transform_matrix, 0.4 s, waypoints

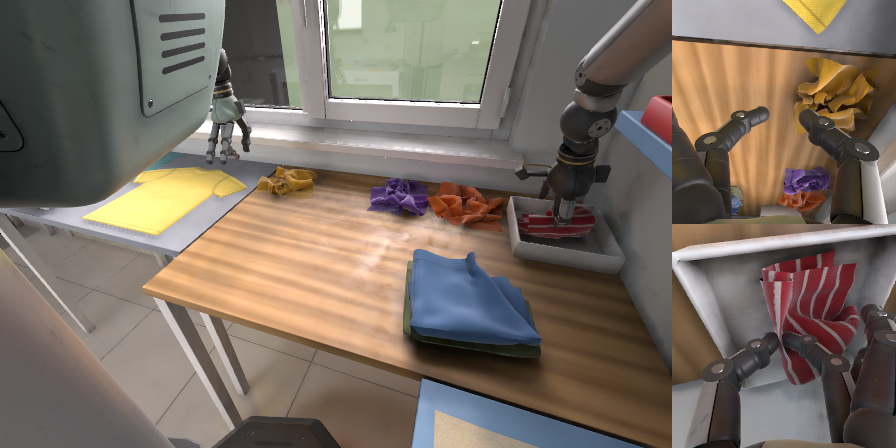R 431 -685 78, 14 -21 -97, 94 -29 20, 0, tips 0 -13 145, 23 78 145, 0 5 147, -23 84 143. L 658 94 162, -3 -10 -99, 96 -29 0, 28, tips 0 24 145, 23 -102 129, 0 -22 146, -23 -103 129. Base. Camera -160 -244 482, 81 8 -58, 6 -100 -5
right matrix: 0.320 0.937 0.138 0.431 0.935 -0.289 -0.208 -0.685 -0.155 0.195 -0.968 0.078; gripper: 0.000; thumb: 0.000 -0.013 0.145; index: 0.023 0.078 0.145; middle: 0.000 0.005 0.147; ring: -0.023 0.084 0.143
left matrix: 0.291 0.956 -0.027 0.658 0.951 -0.292 -0.098 0.094 -0.102 0.003 -0.995 0.162; gripper: 0.028; thumb: 0.000 0.024 0.145; index: 0.023 -0.102 0.129; middle: 0.000 -0.022 0.146; ring: -0.023 -0.103 0.129
base: 0.000 0.000 0.000

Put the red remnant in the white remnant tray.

right matrix: 0.317 0.941 0.116 0.411 0.936 -0.290 -0.201 -0.678 -0.155 0.172 -0.973 0.067; thumb: 0.000 0.017 0.126; index: 0.023 0.077 0.146; middle: 0.000 -0.038 0.113; ring: -0.023 0.089 0.139
left matrix: 0.291 0.956 -0.027 0.659 0.951 -0.292 -0.099 0.094 -0.102 0.003 -0.995 0.162
